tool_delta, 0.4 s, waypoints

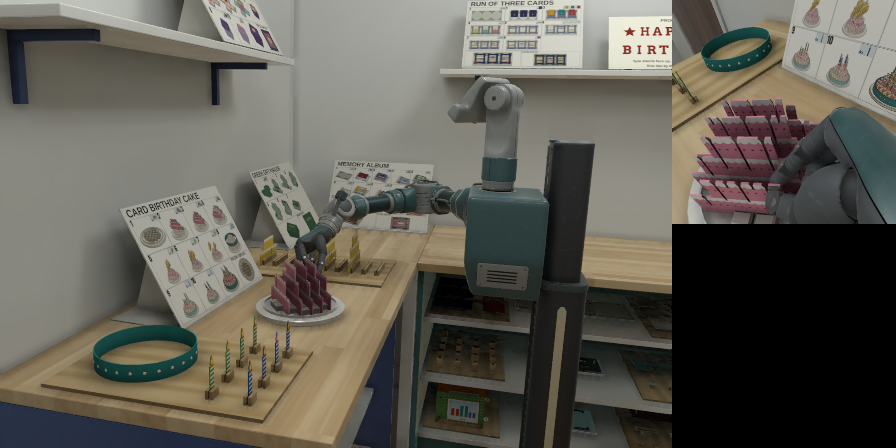R -45 414 1424, 20 68 -71, -96 1 -26, 0, tips 14 37 124, 17 55 126, 7 44 68, -10 41 61, -22 40 55. Base. Camera 504, 0 20 98, 100 -2 0

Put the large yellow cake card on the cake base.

R500500500500500500504t500496500i499506500m500499503r500499504l501499503 B500500500
